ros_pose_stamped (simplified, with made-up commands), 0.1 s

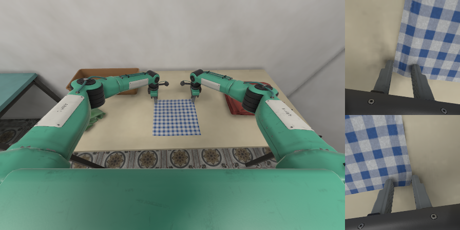R 745 -157 820, 0 -1 -100, 100 4 0, 30. L 737 129 817, 0 0 -100, -100 -4 0, 30. Base. Head 0 55. Camera 130 0 1484, 57 0 -82, 0 -100 0
right_pose: {position: {x: 0.7451, y: -0.1571, z: 0.8196}, orientation: {x: 0.694, y: 0.720, z: -0.002, w: 0.003}}
right_gripper: {position: 0.0298}
left_pose: {position: {x: 0.7369, y: 0.1289, z: 0.8166}, orientation: {x: -0.719, y: 0.695, z: 0.002, w: 0.000}}
left_gripper: {position: 0.0300}
base: {forward: 0.0000, left: 0.0000, turn_left: 0.000}
head: {pan: 0.001, tilt: 0.958}

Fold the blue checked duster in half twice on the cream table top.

right_pose: {position: {x: 0.7455, y: -0.1567, z: 0.8146}, orientation: {x: 0.694, y: 0.720, z: -0.001, w: 0.004}}
left_pose: {position: {x: 0.7371, y: 0.1287, z: 0.8114}, orientation: {x: -0.719, y: 0.695, z: 0.002, w: 0.001}}
base: {forward: -0.0001, left: -0.0002, turn_left: 0.000}
